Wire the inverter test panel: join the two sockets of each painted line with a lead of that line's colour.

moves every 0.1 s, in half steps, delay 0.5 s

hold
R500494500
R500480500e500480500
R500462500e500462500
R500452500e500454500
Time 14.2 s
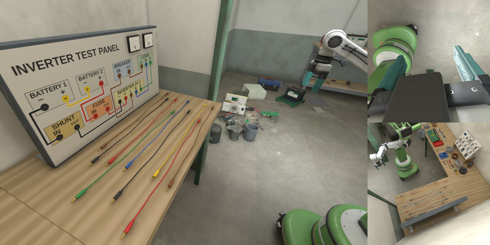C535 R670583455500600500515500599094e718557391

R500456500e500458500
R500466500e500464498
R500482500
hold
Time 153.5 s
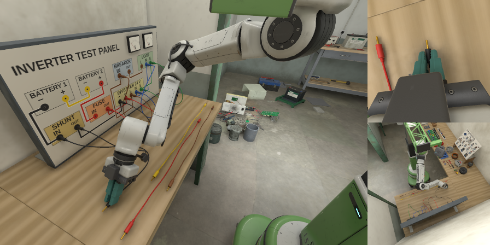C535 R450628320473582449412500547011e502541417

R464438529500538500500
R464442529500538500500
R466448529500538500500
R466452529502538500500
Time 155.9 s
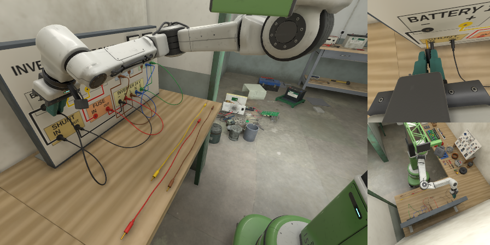C535 R404572360447582521538500592011e492527411

hold
hold
R496502504
R495502506
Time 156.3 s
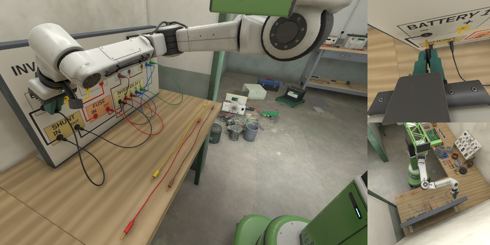C535 R403572360448582523540499592011e491527410

R493500507
R492498505500500502500
R488500505
R485500507
R483500508
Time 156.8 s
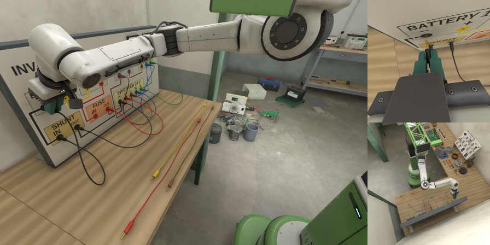C535 R402572361448582523540499592011e491527410

R483498508
R481498508e496492496
R483498508502500504500e496494496
R481498510e498498498
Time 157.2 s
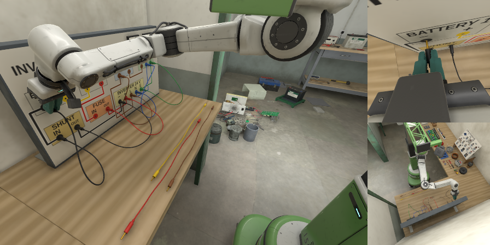C535 R400572362447582523540500592011e490527409

R481498510503500506500e498500498
R485498507501500506500
hold
hold
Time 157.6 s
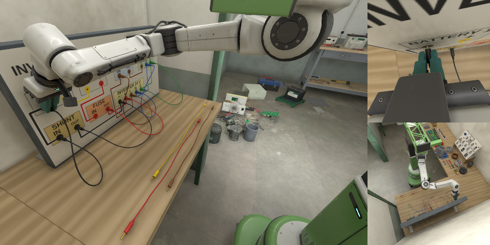C535 R398572363448582524540499592011e490526408

R492498505500500504500
R498498502500500500514
hold
R498500502
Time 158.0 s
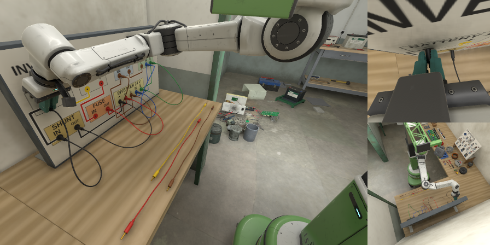C535 R397572363447582523540500592011e489526408

hold
hold
R500500500
R504496498
R512482495
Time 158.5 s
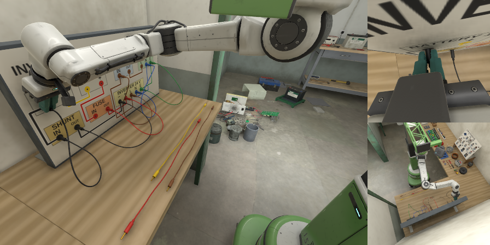C535 R397572363448582523540499592011e489526408

R521468492500498500500
R531460489500488500500
R541460490500474500500e529476540
R556464493500466500500e545474554
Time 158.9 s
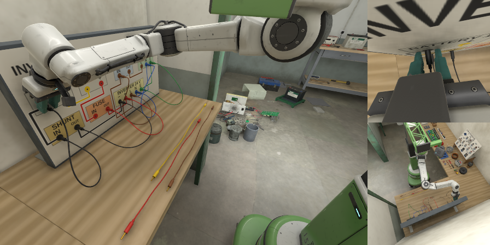C535 R396572363447582523540500592025e489526409

R568472494500462500500
R574486496500462500500
R574498498500462500500
R570516500500462498500
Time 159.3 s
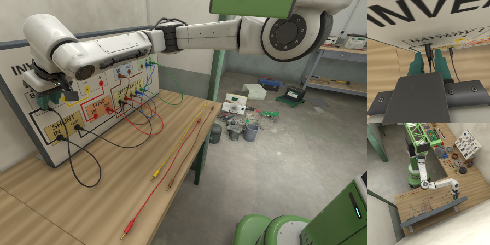C535 R401566362446582520535500594025e493523413

R562530501498460498500e568516544
R556542501498460500500e568520538
R554550499500462500500e563520533
R550556498500462500500
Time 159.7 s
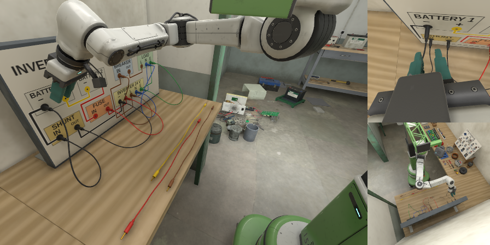C535 R416561361442581505508499600025e505522425

R548560496500462500500
R550566496500462500500
R551568492500460498500
R555570487500460498500
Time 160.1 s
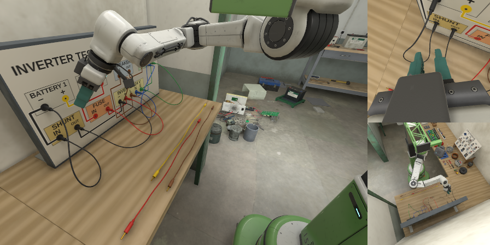C535 R429568361443581488479500598025e519526434

R561572483500462500500e537508511
R570572478500462500500e535508509
R576572475500462500500
R584568469500464500500
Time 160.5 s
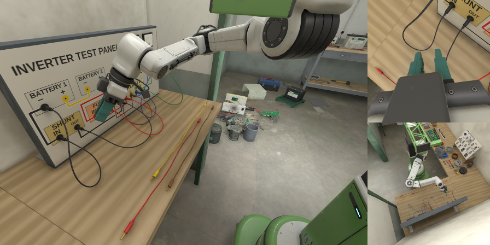C535 R439581360449581473453500588025e530532437

R589564464500468498500
R593558462500470498500
R595552462500472500500
R597546462500476500500
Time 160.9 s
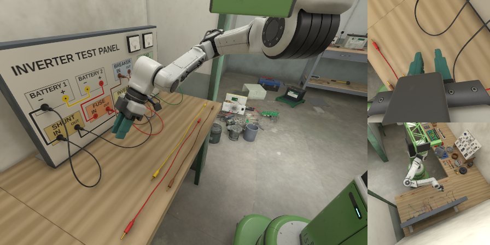C535 R453597356459582460430500571025e538534439

R595542460500480498500
R581534465500484498500
R566526472500488500500
R545520482
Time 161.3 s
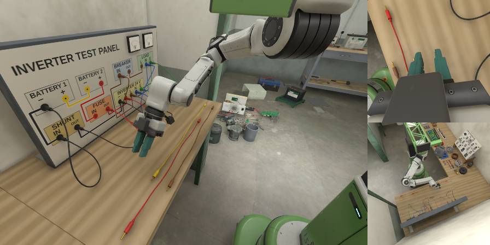C535 R472610348469582451415500553025e545540439

R529514487500496500500
R514508495
hold
R500500500
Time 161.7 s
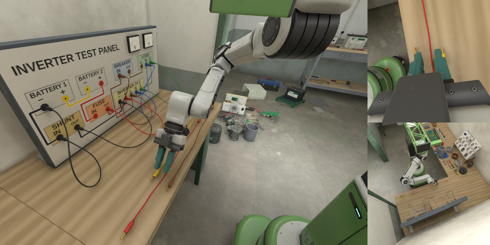C535 R490618341476581447409500541025e553547438

hold
R500502500500500498494
R500518500502500498500
R498534500
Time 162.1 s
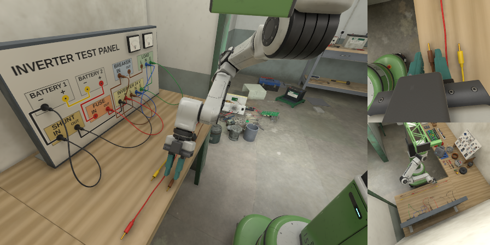C535 R496621338477581447408500538025e556549437

R498536500e505524490
R500526500e515526489
R500518500e517524489
R500512502e513516491
Re508508495
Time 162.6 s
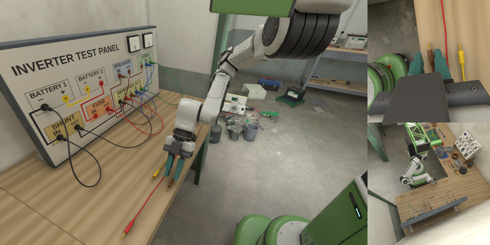C535 R496623338478582447408500538025e555551436

hold
hold
R500500500500500500482
hold
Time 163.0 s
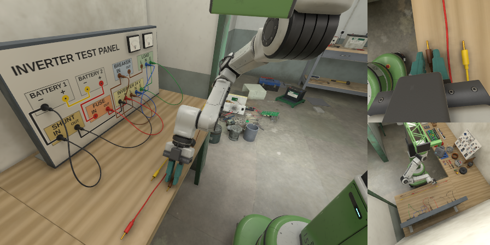C535 R495629338478582447408500538019e558555434

hold
hold
hold
hold
hold
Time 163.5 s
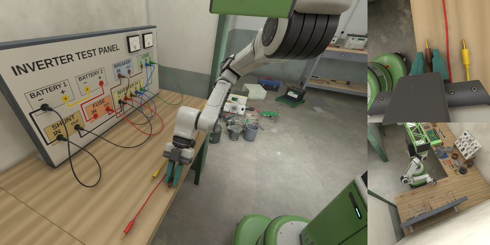C535 R495629339478582447408500538019e558556434

hold
R500484500
R496468502
R476460522500506500500
R454460546500512500500
R440458567500518500500
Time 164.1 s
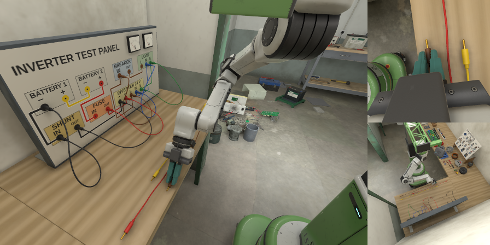C535 R495629339478582447408500538011e558555434

R436454576500522500500
R439452582500528500500
R445448583500530500500
R451446584500532500500
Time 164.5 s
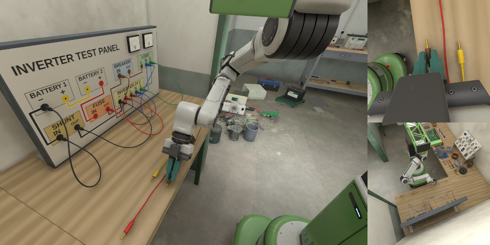C535 R492623342477582448409500541011e557549437

R455444586500534502500
R463442587500536502500
R469440589500536500500
R473440589500538500500
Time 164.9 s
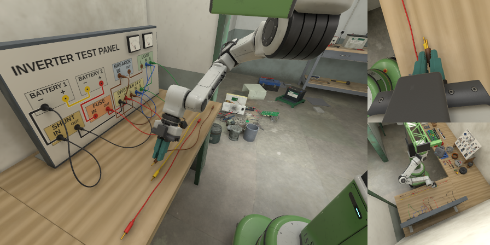C535 R479613358468582453417501556011e558538441

R478442590502538500500
R484444592502538500500
R488446593500538500500
R490448595500538500500
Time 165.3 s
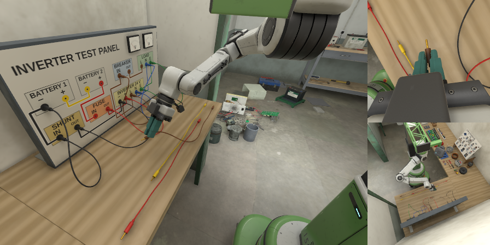C535 R470601376457582462434500575011e566529443

R490450597500536502500e532466499
R491454601500536502500
R493458605500536500500
R493462607502536500500
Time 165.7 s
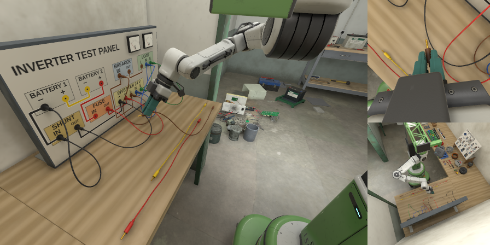C535 R466589396449582476457500590011e574523444

R493466607502534500500
R491472607500534500500e504482500
R489476609500532500500e492478503
R487482611502530500500
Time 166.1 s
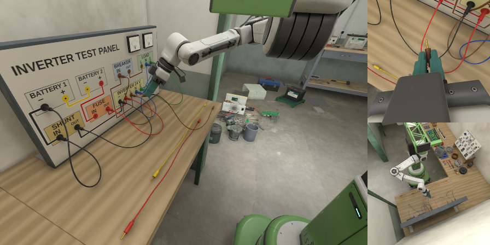C535 R464579417444582490483500599011e580517444

R485488610502528500500
R483490610500528500500
R481498606500526500500e466498505
R480504590502522500500e466500505
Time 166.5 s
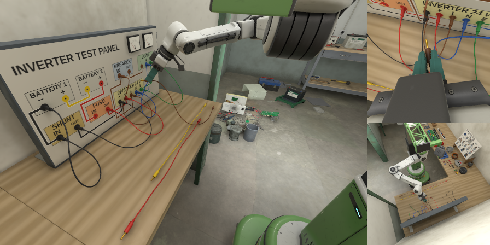C535 R462572440443582504508500600011e580512444

R484506570502516500500e466506505
R486510545500512500500e474510502
R488504529502508502500
R493508513
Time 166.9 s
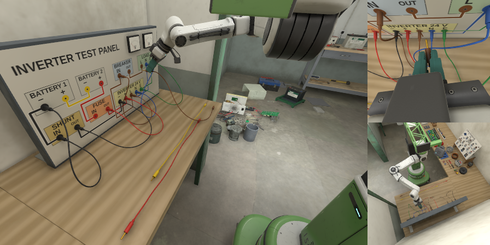C535 R459570463445582516528500596011e575512445

R498502504500502500500
R500498500
hold
hold
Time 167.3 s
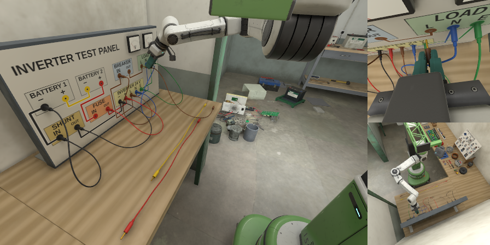C535 R455571477448582522539500592011e569513445

R496500502
R491500507500502500500
R485500507
R483498508
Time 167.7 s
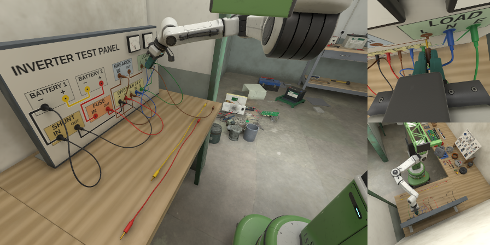C535 R455572478448582523540500592011e569513445

R483498508
R483498508
R483498508502500502500
R485498507502500504500
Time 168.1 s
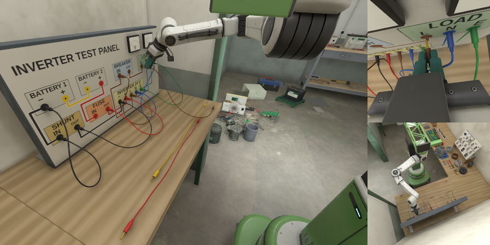C535 R453572479448582523541500591011e567514445

R483498508503500506500
R483498508503500506500
hold
hold
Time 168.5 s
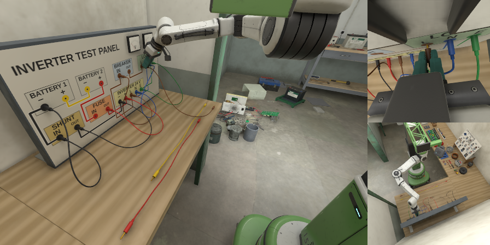C535 R450572480448582523541500591011e563514445

hold
R492498503502500502500
R498498500500500500514
hold
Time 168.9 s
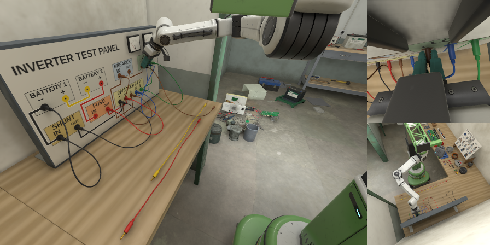C535 R449572481448582524541500591011e562515445

R498498500
hold
hold
hold
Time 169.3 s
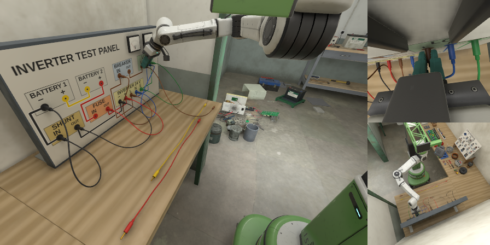C535 R449572481448582524541499591011e562514445

R504498498
R512484495e512484501
R523468492500502500500e524472502
R547458488500512500500e548472500
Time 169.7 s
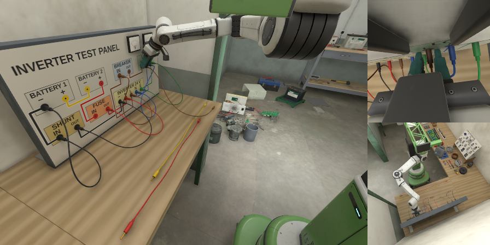C535 R448572481448582524541500591025e562514445

R569464486500524500500e566480496
R587488489500532500500e576496494
R598516494500536500500e577516489
R598536498500536500500
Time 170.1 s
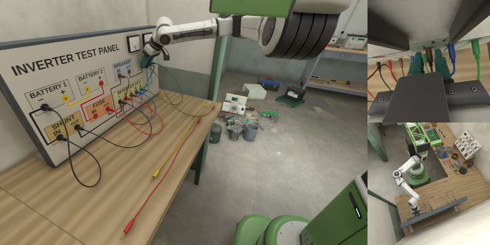C535 R450570480448582524541500591025e565512445

R592542498500536500500
R586548497500536500500
R582550497500538500500e545538482
R578550497500538500500e540538480
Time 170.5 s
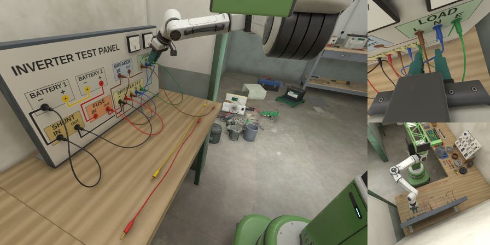C535 R466565478453582533557500582025e580511444

R576548498500536500500
R574548498498536498500
R574546498500536498500
R574546496500538500500e528540478
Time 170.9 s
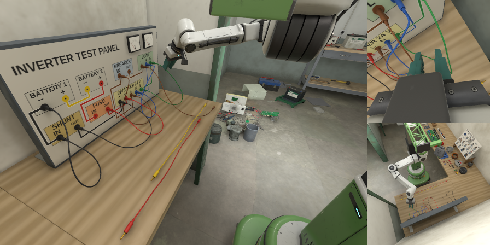C535 R485574477463582545577500564025e593520440

R572546496500538500500e528536478
R572546496500538500500
R572546496500536500500
R570544496500536500500
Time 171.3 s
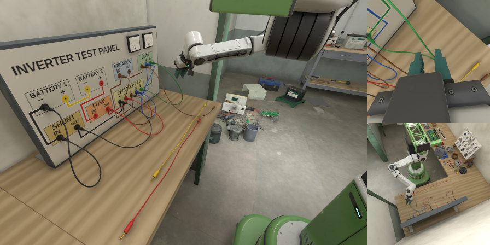C535 R501584477477582552591500541025e600529435

R570544496500538498500e520536474
R570544494500538498500e518530476
R570544494500536500500e518532472
R570544496500536500500e518534470
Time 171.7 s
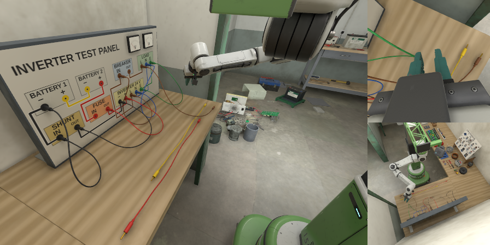C535 R517594476491582557599500514025e606538429

R568544496500538500500e514534471
R564544495500538500500e510534473
R562542495500536500500e508532475
R550534496500530498500
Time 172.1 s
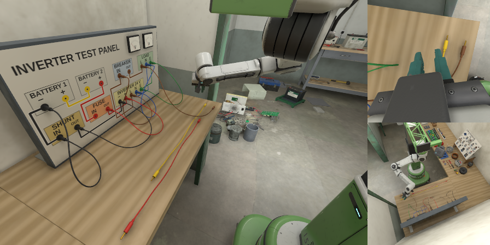C535 R532604475507582557599500487025e611546424

R536526497500524498500
R520518498500518500500
R510512501500512500500
hold
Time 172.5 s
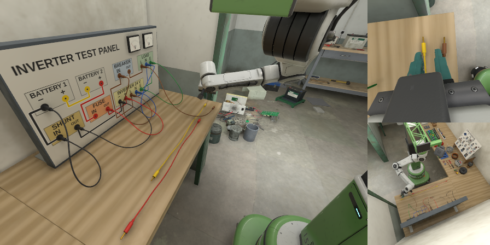C535 R546613474522582553592500461025e613553418

R500502500
hold
hold
R500504502500496500494
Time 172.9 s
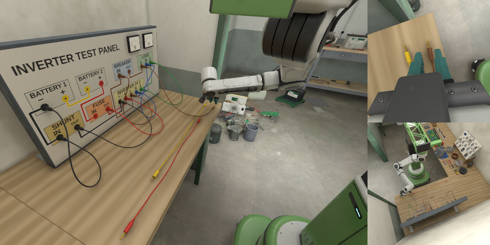C535 R552619474531582549584500446025e613557415

R500510504500490500500
R500528504500486500500
R500544504500486502500
R500540504500492502500e499506494
R500526502e498502500
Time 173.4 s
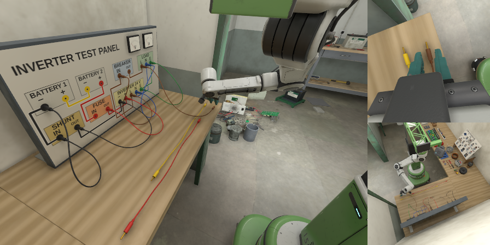C535 R553619474531582548584500446025e612557415

R500514500
R500508498
R500502500
hold
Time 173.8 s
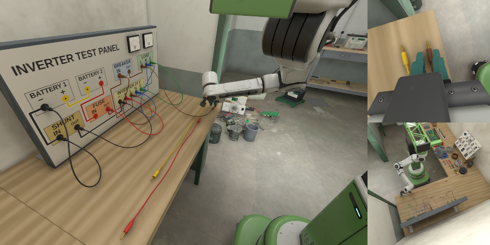C535 R553626475527582551588500453019e613558414

hold
R500500500500500500482
hold
hold
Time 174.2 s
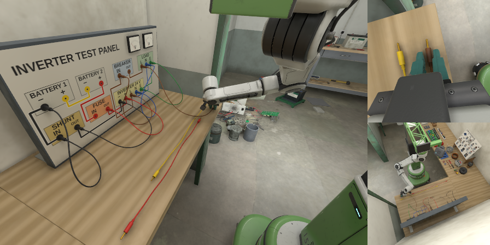C535 R553629475526582551589500453019e613558414

hold
hold
hold
hold
hold
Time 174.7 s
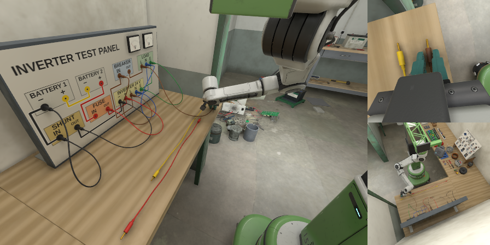C535 R553629475526582551589500453011e613558414

R500484500
R496466498500498500500
R473452494500486500500
R447446486500474500500e496470524
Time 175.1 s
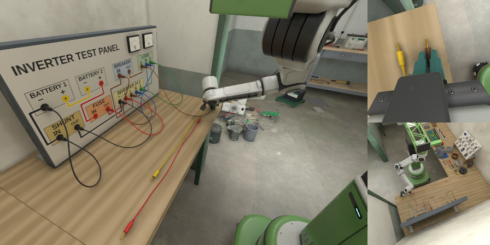C535 R553629475526582551588500453010e613558414

R422442483500466500500e485468533
R412440481500464500500e477468536
R410440480500462500500e471470537
R410442480500462500500e469470537
